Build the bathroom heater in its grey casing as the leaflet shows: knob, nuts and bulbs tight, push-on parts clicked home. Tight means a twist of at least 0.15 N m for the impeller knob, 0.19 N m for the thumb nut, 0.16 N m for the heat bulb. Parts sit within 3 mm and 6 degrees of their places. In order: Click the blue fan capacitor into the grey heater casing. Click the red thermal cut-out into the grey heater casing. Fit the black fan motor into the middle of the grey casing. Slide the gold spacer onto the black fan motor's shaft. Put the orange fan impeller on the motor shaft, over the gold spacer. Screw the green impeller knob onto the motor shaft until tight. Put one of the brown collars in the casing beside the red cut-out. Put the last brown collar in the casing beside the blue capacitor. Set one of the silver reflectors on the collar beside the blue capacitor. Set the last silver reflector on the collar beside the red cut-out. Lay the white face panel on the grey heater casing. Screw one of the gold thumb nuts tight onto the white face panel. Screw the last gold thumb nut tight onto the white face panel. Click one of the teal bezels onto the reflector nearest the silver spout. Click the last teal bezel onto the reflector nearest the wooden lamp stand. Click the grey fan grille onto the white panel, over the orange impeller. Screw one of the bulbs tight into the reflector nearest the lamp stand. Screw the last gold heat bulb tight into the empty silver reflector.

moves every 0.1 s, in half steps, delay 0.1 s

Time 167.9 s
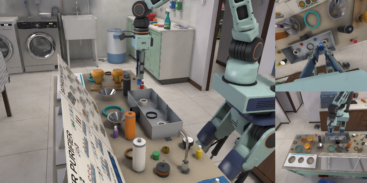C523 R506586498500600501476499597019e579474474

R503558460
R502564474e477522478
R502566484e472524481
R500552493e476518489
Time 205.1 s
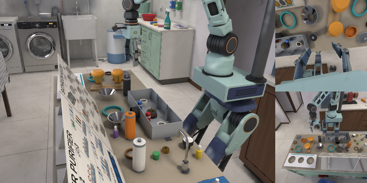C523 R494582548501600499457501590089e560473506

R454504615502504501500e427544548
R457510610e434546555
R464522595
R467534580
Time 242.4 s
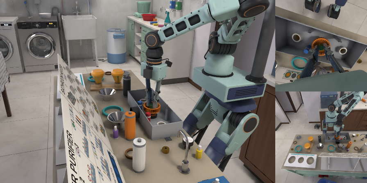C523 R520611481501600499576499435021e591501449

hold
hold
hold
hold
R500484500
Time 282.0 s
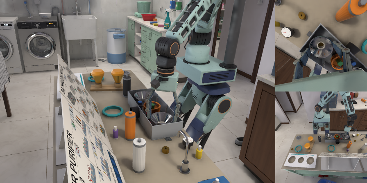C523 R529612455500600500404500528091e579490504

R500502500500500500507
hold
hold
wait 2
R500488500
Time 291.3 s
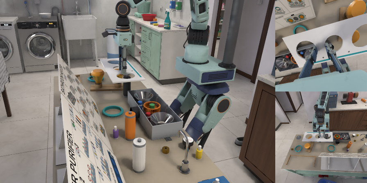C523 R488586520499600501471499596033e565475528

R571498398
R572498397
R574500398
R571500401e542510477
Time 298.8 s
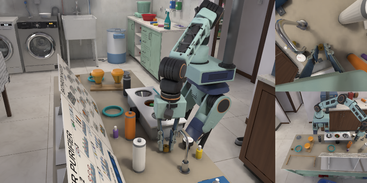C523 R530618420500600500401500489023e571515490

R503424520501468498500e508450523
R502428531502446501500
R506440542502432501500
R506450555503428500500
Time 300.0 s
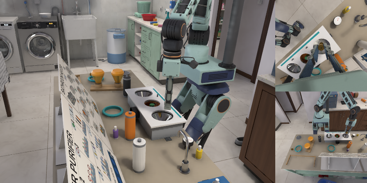C523 R534597456500600500495500400023e571480518

R508500569503432500500
R508504563503436500500
R507510548501454498500
R503516522501476498500
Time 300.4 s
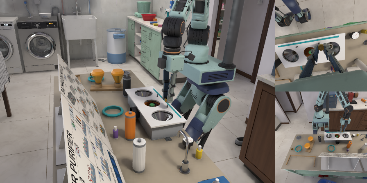C523 R536597470500600500543500410023e569473530

R501514506
R500506500500498500500
hold
hold
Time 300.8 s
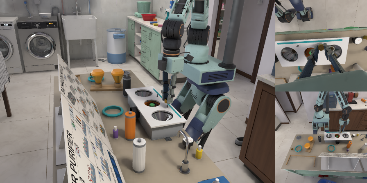C523 R536599472500600500550500413023e568473531

hold
R501508498e504502491
R501514498
R501518498
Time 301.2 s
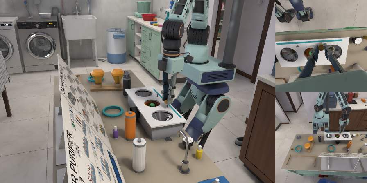C523 R536600472501600500550500413023e569473530

R500516500
R500514500
R500512500
hold
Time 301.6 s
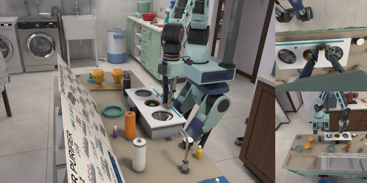C523 R536604472500600501549500413023e568474528

hold
R500502500500548500500
R500502500500598500500
R501502498500614500500e528504483
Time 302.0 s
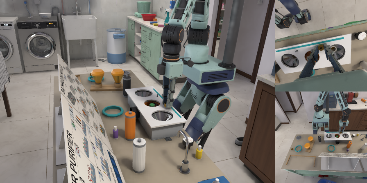C523 R536604472500600501526500404023e568475527

R501502498500616500500
R501502498500618500500
R501502498498618499500e530508483
R501500498500614500500
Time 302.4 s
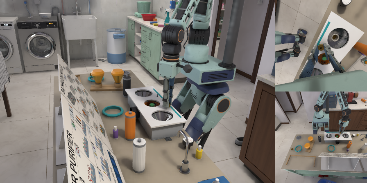C523 R536604472501600501442501418022e574475524

R501500498500616500500
R501500498500616500500
R501500498500616500500e533512480
R501500498500616500500
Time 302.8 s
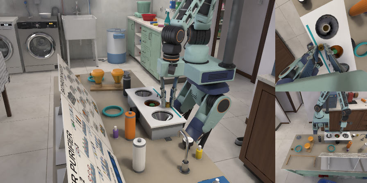C523 R536604472501600501400501493022e580477521

R501500498500616500500
R500500497500616500500e537518478
R500500497500614500500
R500500497500616500500
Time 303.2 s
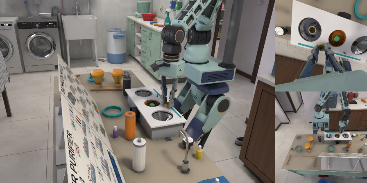C523 R536604472501600501432500573022e588480516

R501500498500614500500e538522476
R501500498500616500500
R501500498500616500500
R501500498500616500500e541532476
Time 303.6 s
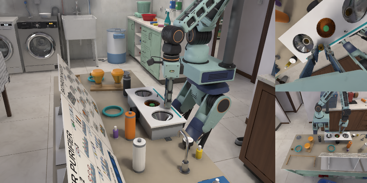C523 R536605472501600500513499599022e596485511

R501500498502614501500
R501500498502616501500
R502500501500616500500e534536478
R502500501500616500500
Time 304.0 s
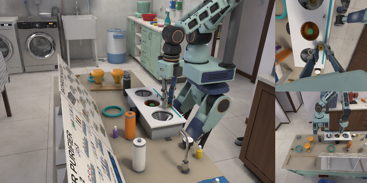C523 R536605472501600500585499553022e604492506

R503500500500608500500
R503500500500566500500
hold
hold
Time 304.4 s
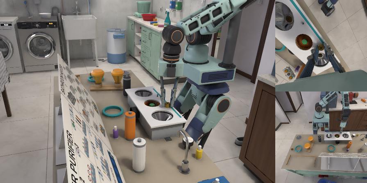C523 R536605472501600500600499493022e609499503

hold
R503500500500500500510
R503500500500500500509
hold
hold
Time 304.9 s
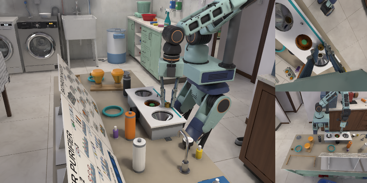C523 R536605472501600500600499492029e609499503

R499500502500472500500e496496502
R499500502500428500500
R499500502500398500500
R499500502500388500500e470464520
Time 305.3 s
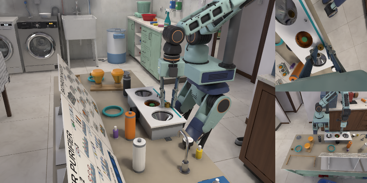C523 R536605472501600500596499528031e606494505

R500500500500390500500
R500500500502388501500
R499498502500386500500
R500498500500388500500e466472522
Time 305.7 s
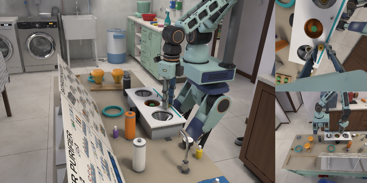C523 R536605472501600501551499586031e601489508

R500500500500388500500
R501500498500388500500
R498500499500388500500e467480520
R500500500500388500500
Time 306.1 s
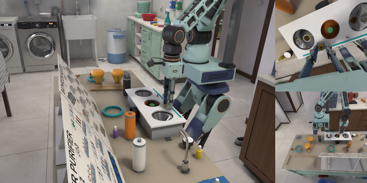C523 R536605472501600501468500595031e593483514

R500500500500390500500
R499500502500388500500e468486519
R500500500500388500500
R501500498500388500500
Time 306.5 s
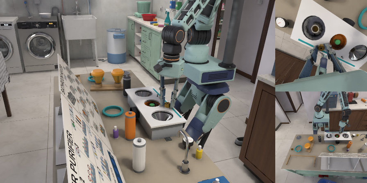C523 R536605472501600500408500538031e585479518

R499500502500390500500e471490516
R499500502500388500500
R500500500500388500500
R500498500500388500500
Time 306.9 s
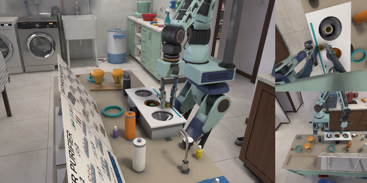C523 R536605472501600500411501455031e579477522

R500498500500390500500e479496512
R500500500500388500500
R501502498500412500500
R500500500500460500500
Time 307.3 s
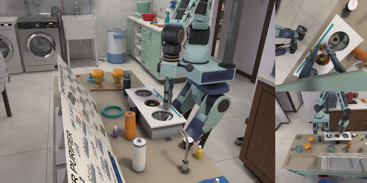C523 R536605472501600501475501403031e573475525

R500500500500492500480
hold
hold
hold
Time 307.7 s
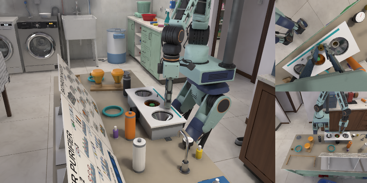C523 R536605472501600501494501400023e571475525

hold
hold
R500500500500526500500
R500500500500572500500
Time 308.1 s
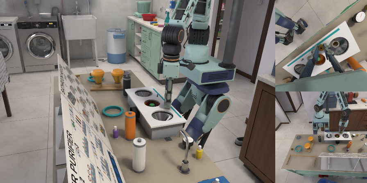C523 R536605472501600501493501400022e571475525

R500500500500602500500e526504485
R498500499500612500500
R498500499500612500500
R500498500500612500500e531508486
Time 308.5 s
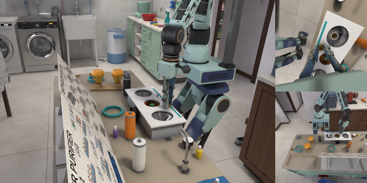C523 R536605472501600501432501426022e576476523

R500498500500612500500
R500498500500612500500
R500498500500612500500e532512481
R500498500500614500500
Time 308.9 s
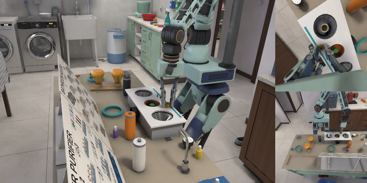C523 R536605472501600500400501502022e582478520

R500498500500612500500
R500498500500612500500e536518479
R500498500500612500500
R501498498500612500500
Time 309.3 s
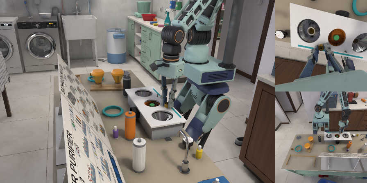C523 R536605472501600500437500578022e590481515

R501498498500610500500e537524478
R501498498500610500500
R501498498500612500500
R501498498500610500500e536530475
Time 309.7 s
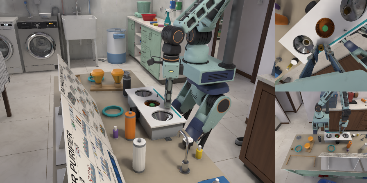C523 R536605472501600500518499598022e597486511

R501498498500614500500
R501498498500612500500
R501498498500612500500e534538478
R501498498500612500500
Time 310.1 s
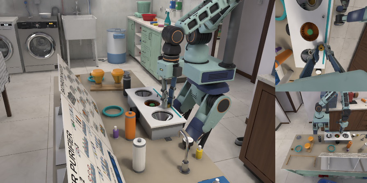C523 R536605472501600500586499552022e605493506

R501498498500586500500
R501498498500540500500
hold
hold
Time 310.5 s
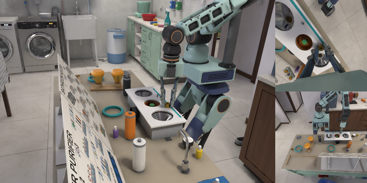C523 R536605472501600500600499493022e609499502

R501498498500500500510
R501498498500500500509
R500498500
hold
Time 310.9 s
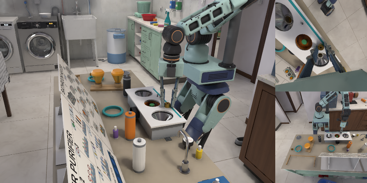C523 R536604472501600500600499493032e610499502

R499500502500492500500
R502502501500452500500e491490506
R502502501500410500500
R499500502500392500500
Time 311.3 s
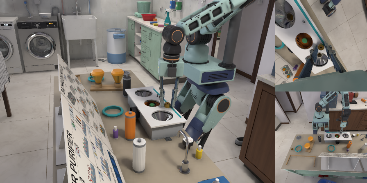C523 R536605472501600500600499508031e609498503

R499498502500390500500
R500498500500390500500e470470520
R500500500500388500500
R500500500500390500500
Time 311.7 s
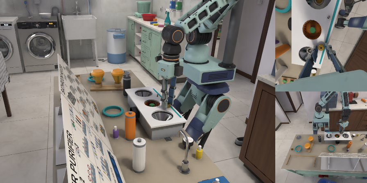C523 R536605472501600500561499579031e602490508

R500500500500390500500
R500500500500392500500e470478520
R500500500500390500500
R500498500500390500500
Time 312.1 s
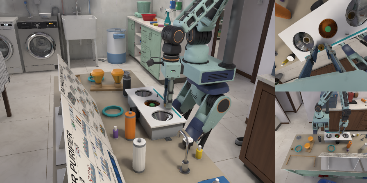C523 R536605472501600500481500598031e594484513

R500498500500388500500e467482520
R498500499500388500500
R500500500500390500500
R500500500500392500500e472486517
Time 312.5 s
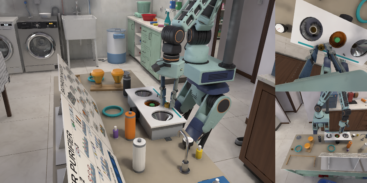C523 R536605472501600501409501541031e584479518

R500500500500392500500
R500500500500388500500
R499500502500390500500e472492517
R502500501500388500500
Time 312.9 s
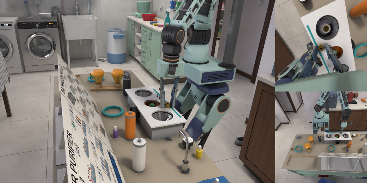C523 R536605472501600501405501470031e580477521

R501500498500388500500
R500500500500390500500e475494514
R499500502500392500500
R500500500500390500500
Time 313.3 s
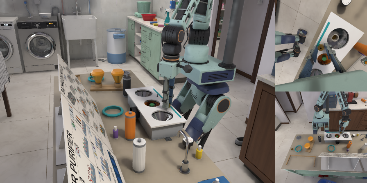C523 R536605472501600501460501408031e574476524

R500500500500390500500e478496513
R500500500500390500500
R500500500500398500500
R500500500498436499500
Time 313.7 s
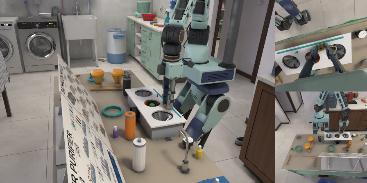C523 R536605472500600501542501409031e568475527

R500500500498478499480
hold
hold
hold
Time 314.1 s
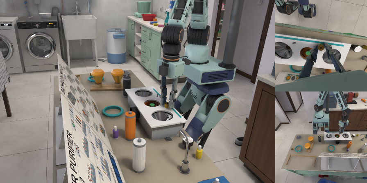C523 R536605472501600500566500425031e566475529

hold
hold
hold
hold
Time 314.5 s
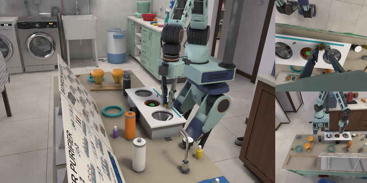C523 R536605472501600500566499425023e566475529

R500500500500508500500
R500500500500546500500e517502490
R500500500500588500500
R501500498500608500500
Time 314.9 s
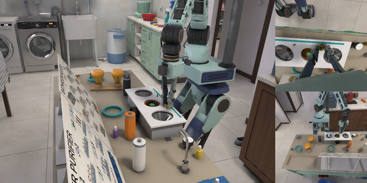C523 R536605472501600500554499416022e567475528

R501500498501610498500
R501500498501610498500e528504483
R501500498500610500500
R501500498500610500500
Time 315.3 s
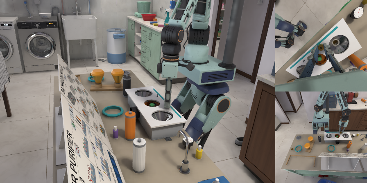C523 R536605472501600500474501404022e573475525

R501500498500610500500
R501500498500612500500e530508483
R501498498500610500500
R501498498500610500500
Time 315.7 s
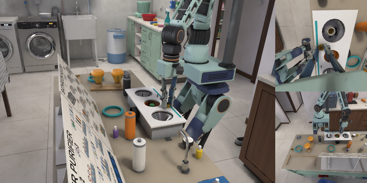C523 R536605472501600500410501456022e579477522

R500498497500612500500e532512481
R500498497500610500500
R500498497500610500500e533516480
R498498499500610500500
